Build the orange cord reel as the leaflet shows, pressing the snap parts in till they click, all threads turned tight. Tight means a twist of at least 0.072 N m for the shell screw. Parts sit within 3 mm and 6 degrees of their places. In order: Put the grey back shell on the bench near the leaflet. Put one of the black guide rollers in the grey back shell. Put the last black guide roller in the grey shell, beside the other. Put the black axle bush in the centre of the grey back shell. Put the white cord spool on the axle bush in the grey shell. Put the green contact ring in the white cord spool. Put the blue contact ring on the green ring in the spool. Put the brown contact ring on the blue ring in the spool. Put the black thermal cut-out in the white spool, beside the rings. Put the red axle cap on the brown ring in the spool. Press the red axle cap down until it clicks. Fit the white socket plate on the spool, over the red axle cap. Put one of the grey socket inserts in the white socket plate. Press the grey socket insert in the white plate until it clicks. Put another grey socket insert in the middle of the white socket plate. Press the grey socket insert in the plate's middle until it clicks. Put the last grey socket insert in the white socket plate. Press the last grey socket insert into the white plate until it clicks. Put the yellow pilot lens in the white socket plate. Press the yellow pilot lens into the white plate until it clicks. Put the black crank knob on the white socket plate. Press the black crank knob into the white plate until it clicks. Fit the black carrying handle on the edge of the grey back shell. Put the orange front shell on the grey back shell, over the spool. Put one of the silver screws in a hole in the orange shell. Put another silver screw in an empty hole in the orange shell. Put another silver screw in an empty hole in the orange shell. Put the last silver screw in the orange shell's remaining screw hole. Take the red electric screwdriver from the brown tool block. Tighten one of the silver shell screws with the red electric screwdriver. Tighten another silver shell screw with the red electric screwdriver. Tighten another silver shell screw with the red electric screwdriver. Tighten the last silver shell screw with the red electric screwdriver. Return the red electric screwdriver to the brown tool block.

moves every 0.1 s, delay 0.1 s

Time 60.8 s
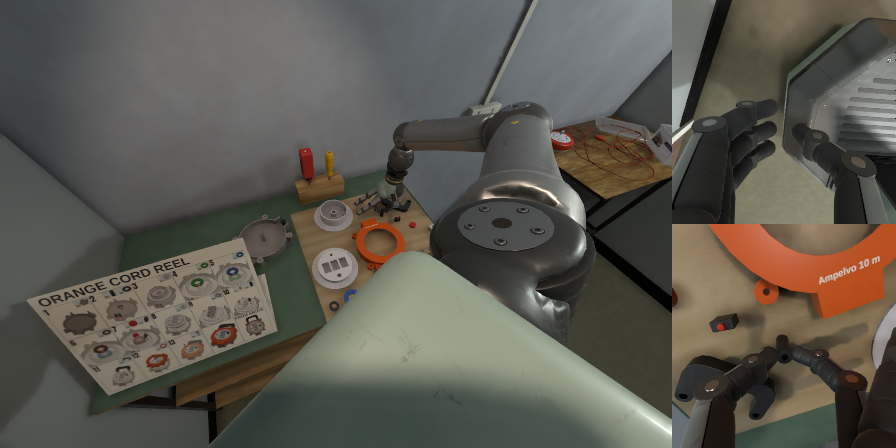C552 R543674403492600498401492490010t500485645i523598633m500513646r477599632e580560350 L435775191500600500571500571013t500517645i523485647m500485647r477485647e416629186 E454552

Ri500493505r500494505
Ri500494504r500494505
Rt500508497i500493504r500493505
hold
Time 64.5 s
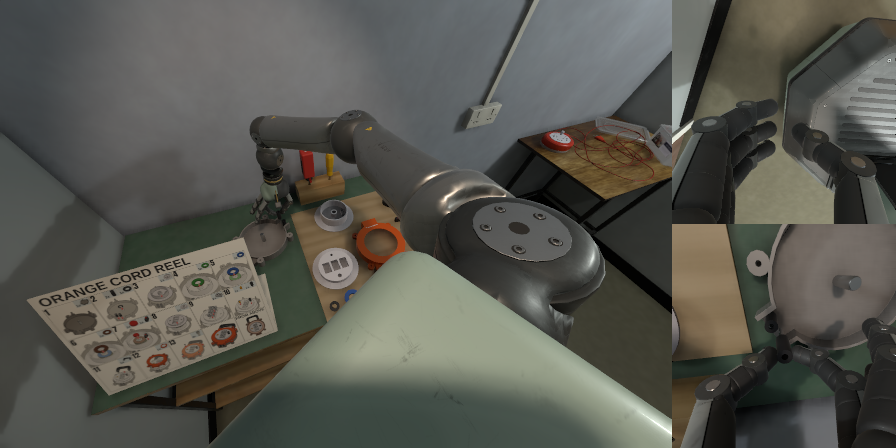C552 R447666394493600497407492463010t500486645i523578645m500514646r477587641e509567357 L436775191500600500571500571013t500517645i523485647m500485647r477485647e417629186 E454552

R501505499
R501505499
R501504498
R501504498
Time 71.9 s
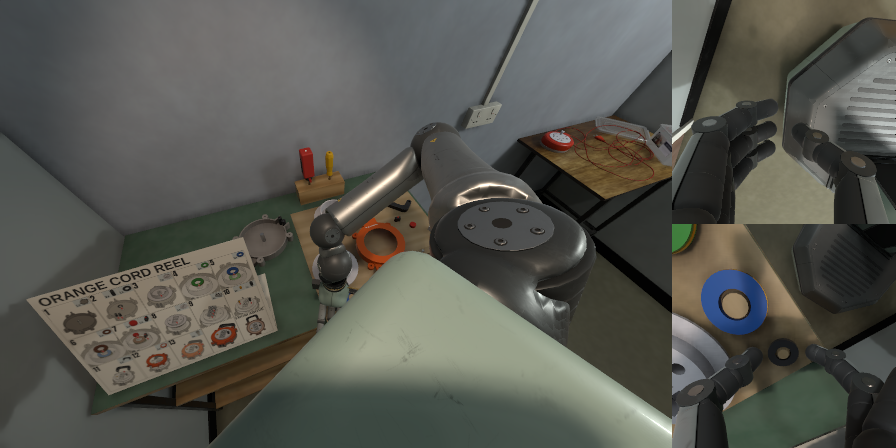C552 R497677313499600497485496401040t500470645i523603629m500528647r477602629e550574359 L436775191500600500571500571013t500517645i523485647m500485647r477485647e416629186 E454552

R501500499
hold
Rt500502500m500498500
Rt500506500m500495500
Rt500509500m500491500
R500501499t500512500m500489500
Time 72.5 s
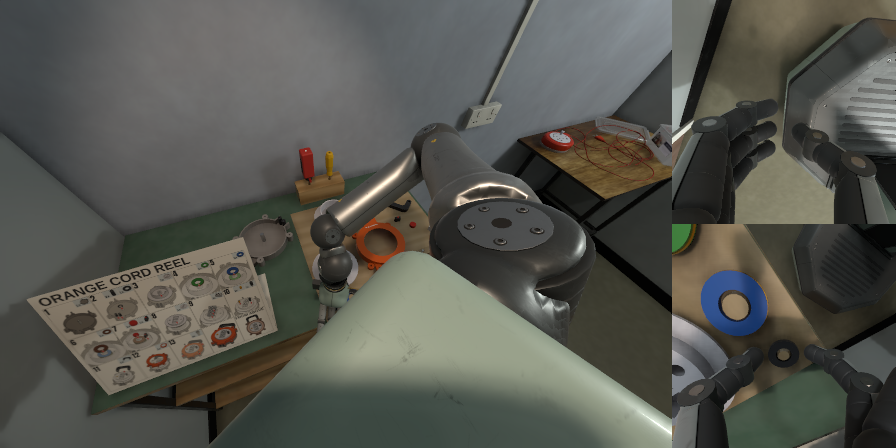C552 R497677314499600497485497401036t500472645i523603629m500526647r477602629e551575359 L436775191500600500571500571013t500517645i523485647m500485647r477485647e416629186 E454552

Rt500503499i500499501m500496499
Rt500507498i500496504m500492497r500496504
Rt500508497i500494505m500489496r500494505
Ri500494505r500494505
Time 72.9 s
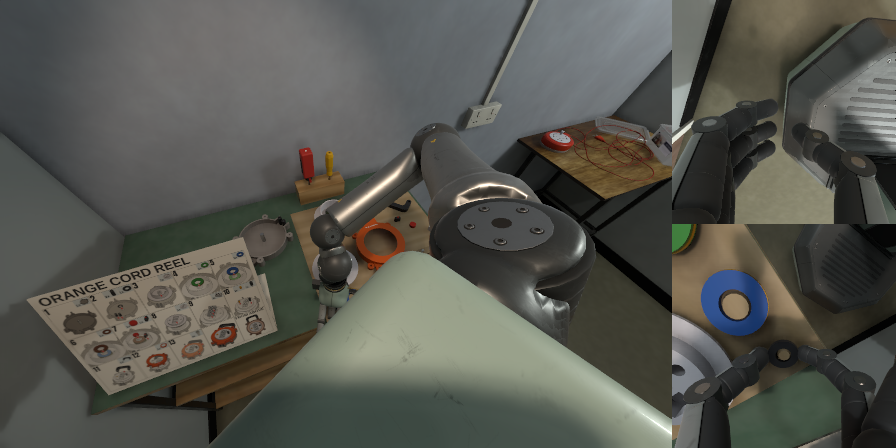C552 R497677314499600497485497401024t500477645i523601630m500520646r477601630e550575359 L436775191500600500571500571013t500517645i523485647m500485647r477485647e416629186 E454552

Ri500494505r500494505
Ri500494505r500494505
Ri500493505m500491497r500493505
Rr500494505
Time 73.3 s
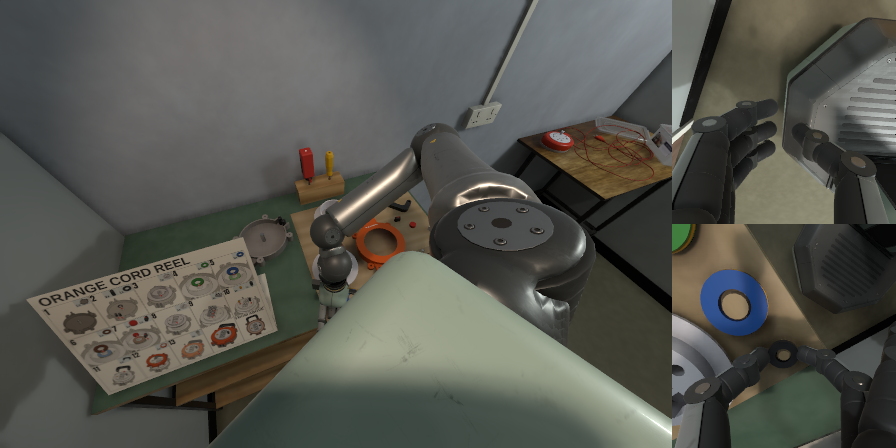C552 R497677314499600497485497401023t500478644i523594636m500519646r477594636e550575359 L436775191500600500571500571013t500517645i523485647m500485647r477485647e416629186 E454552

R501498498
R501496498i500495503r500496502
R500493499i500494503r500498501
R499490500
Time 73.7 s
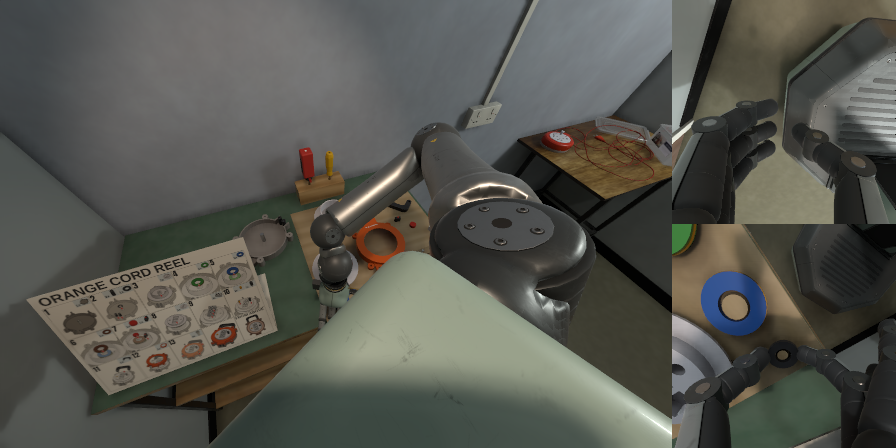C552 R498676313499600497485497401023t500478644i523588640m500519646r477586642e551574359 L436775191500600500571500571013t500517645i523485647m500485647r477485647e416629186 E454552

R498486502i500495502
R495484504i500495502
R487485512i500495502
R478488520
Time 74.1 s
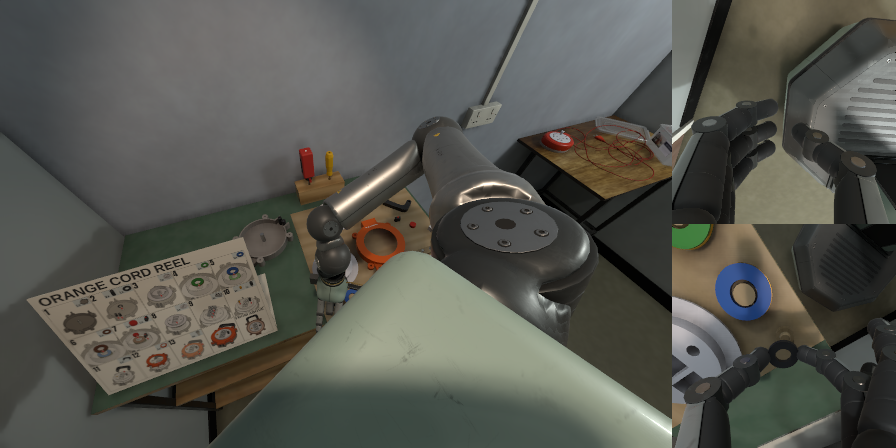C552 R495671315499600497485497401023t500478644i523581643m500519646r477584643e550572359 L436775191500600500571500571013t500517645i523485647m500485647r477485647e416629186 E454552

R470492527
R465496532
R464497534e477494503
R463497535e475493503
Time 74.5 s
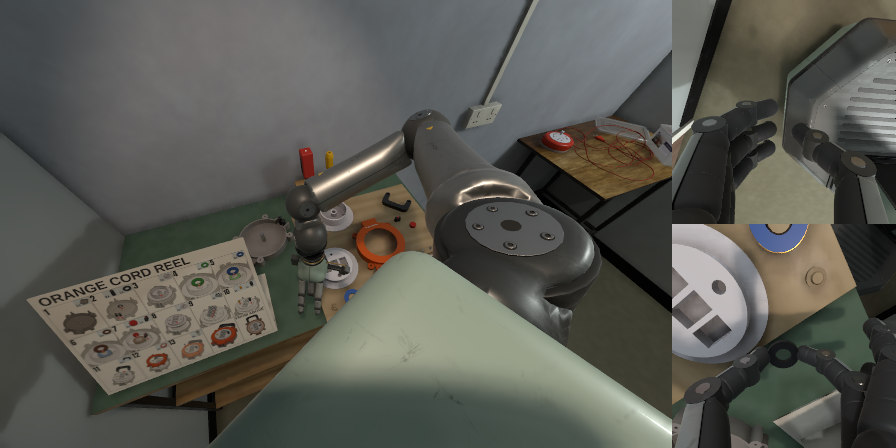C552 R482668328499600496485496401023t500478644i523579644m500519646r477584643e544569361 L436775191500600500571500571013t500517645i523485647m500485647r477485647e416629186 E454552

R463497535e473496501
R463497535e473497500
R463497534e471497499
R463497534e470497498
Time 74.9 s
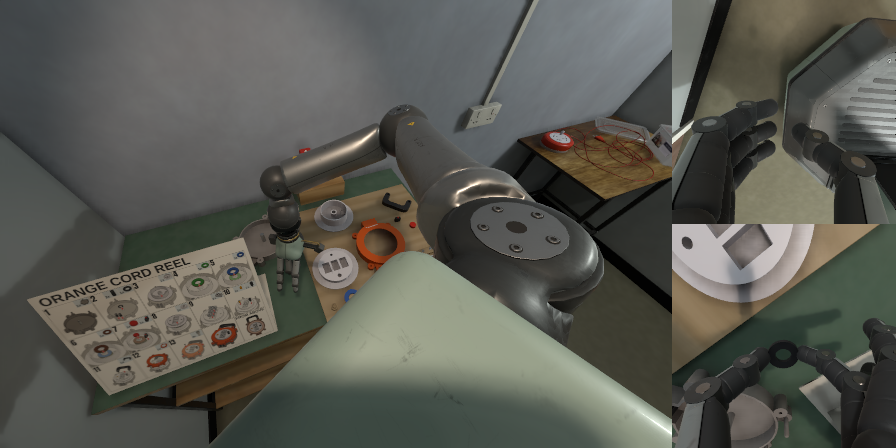C552 R465667344500600496485496401023t500478644i523579644m500519646r477584643e533567362 L436775191500600500571500571013t500517645i523485647m500485647r477485647e417629186 E454552

R462497535
R463498535
R464497534
R466497532
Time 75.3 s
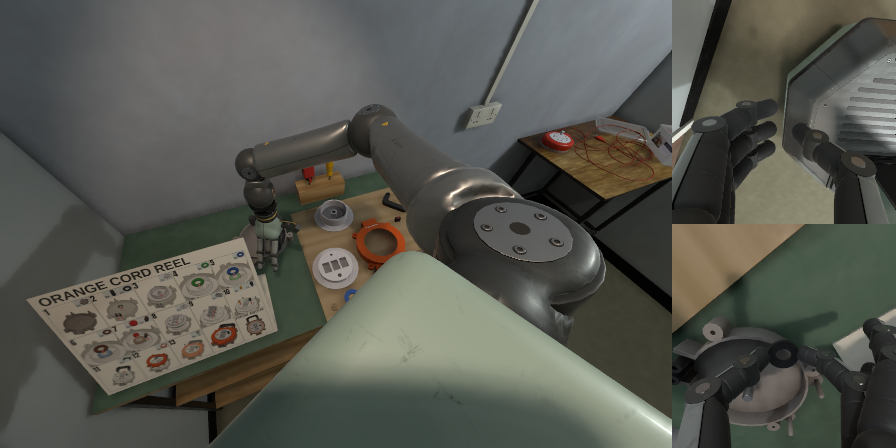C552 R448667360500600496485496401023t500478644i523579644m500519646r477584643e518566360 L436775191500600500571500571013t500517645i523485647m500485647r477485647e417629186 E454552

R470499528
R475502524
R484506516
R491508509
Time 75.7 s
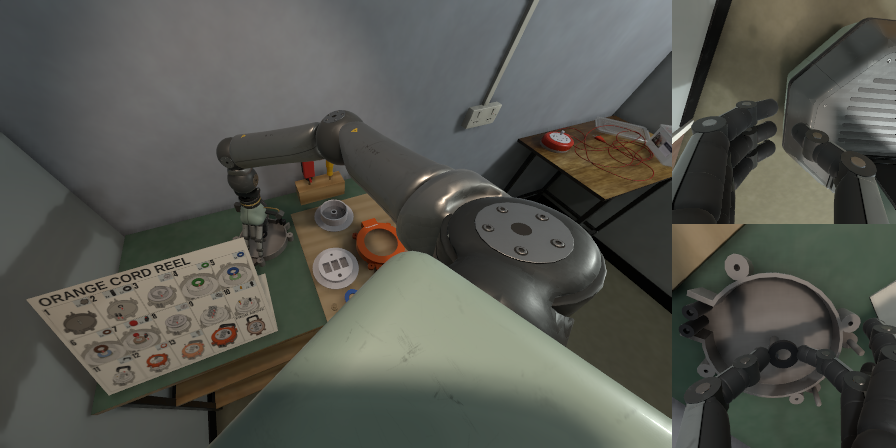C552 R436667371500600496485496401023t500478644i523579644m500519646r477584643e502566354 L436775191500600500571500571013t500517645i523485647m500485647r477485647e417629186 E454552

R496505504
hold
hold
hold
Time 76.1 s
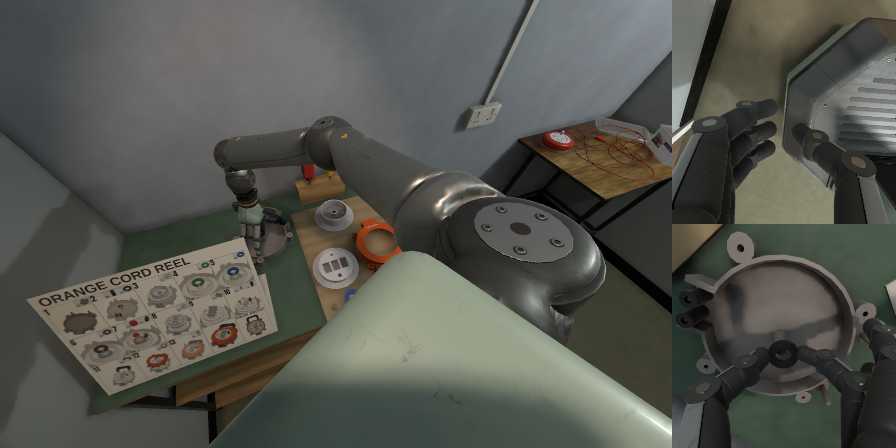C552 R434669373500600496485496401023t500478644i523579644m500519646r477584643e497567352 L436775191500600500571500571013t500517645i523485647m500485647r477485647e417629186 E454552

R502500500
R502502501501499499500
R502503501
R501503500
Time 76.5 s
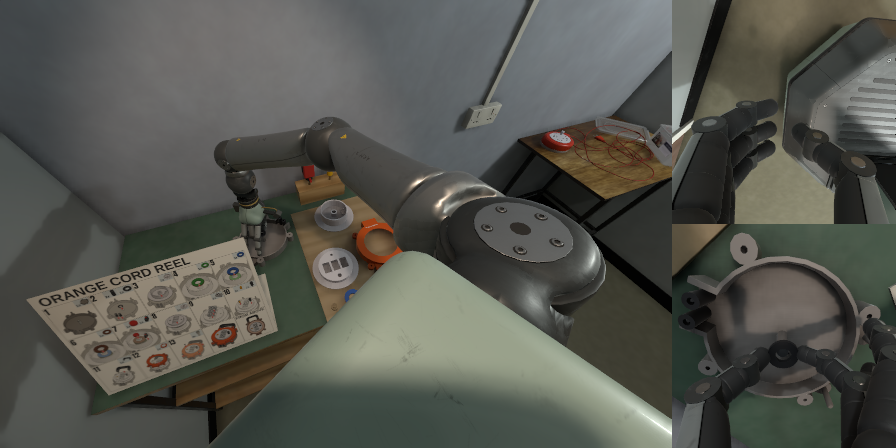C552 R434670374501600497486497401023t500478644i523579644m500519646r477584643e497568352 L436775191500600500571500571013t500517645i523485647m500485647r477485647e417629186 E454552

R502504500
R501504500
R501503499
R501503499
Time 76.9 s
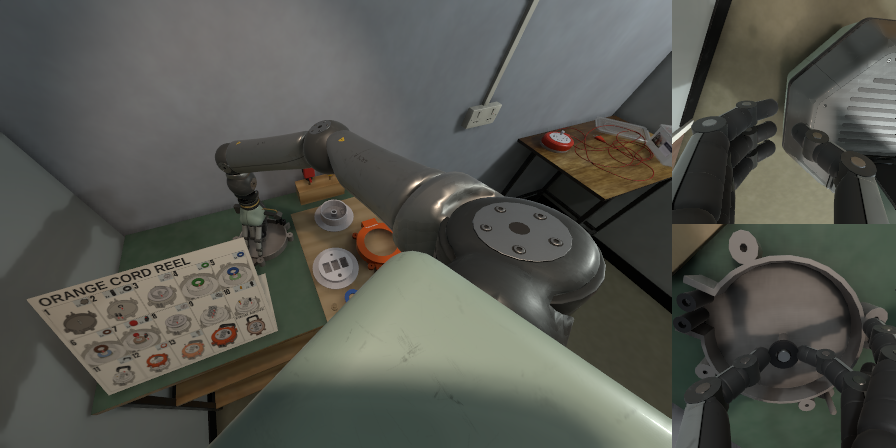C552 R434672374501600497486497401023t500478644i523579644m500519646r477584643e496569351 L436775191500600500571500571013t500517645i523485647m500485647r477485647e417629186 E454552

R501504499
R501504499
R501503499
hold
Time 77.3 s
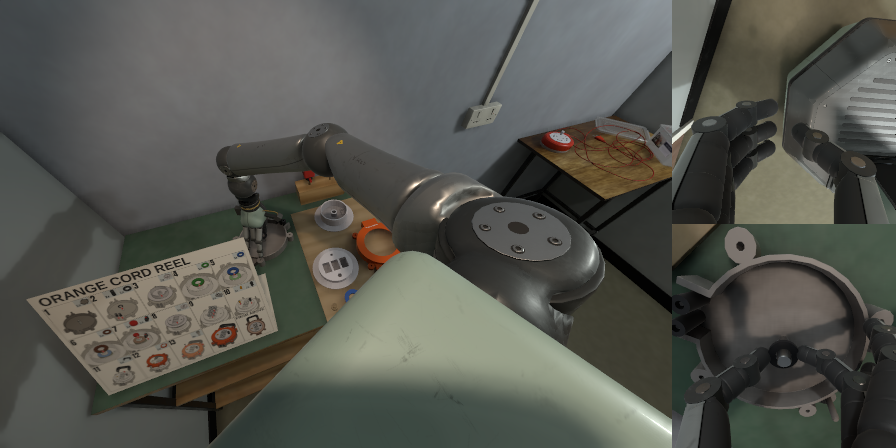C552 R434674374501600497486497401023t500478644i523579644m500519646r477584643e496570350 L436775191500600500571500571013t500517645i523485647m500485647r477485647e417629186 E454552

hold
hold
Rt500504499m500495499r500502499
Rt500501500m500499500r500501500
Rt500499500m500501500
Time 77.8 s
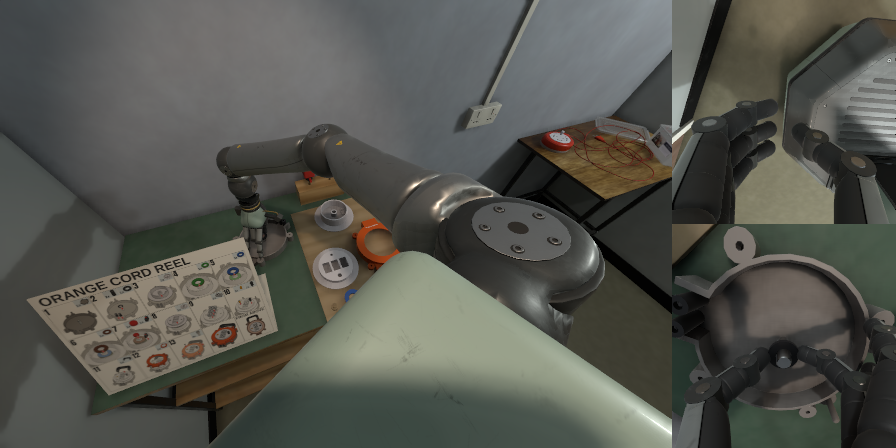C552 R434674374501600497486497401024t500478644i523579644m500520646r477584643e495570350 L436775191500600500571500571013t500517645i523485647m500485647r477485647e417629186 E454552

Rt500499500
Rt500499500m500501500r500499500
Rt500498500i500502499m500501500r500501500
Rt500495500i500505498m500505500r500502499
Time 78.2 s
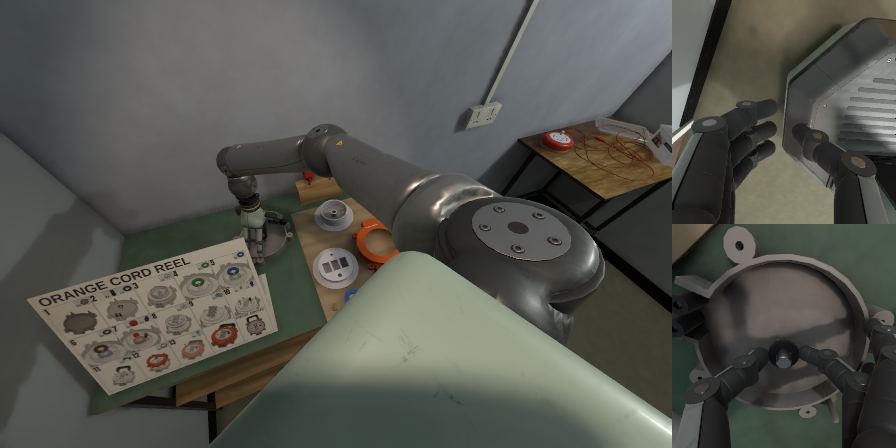C552 R434674374501600497486497401027t500477645i523579644m500521646r477584643e495570350 L436775191500600500571500571013t500517645i523485647m500485647r477485647e417629186 E454552

Ri500506497r500504498
Rt500497500i500505497m500503500r500502499
Ri500507496m500502500r500505496
Rt500499500i500511494r500510493
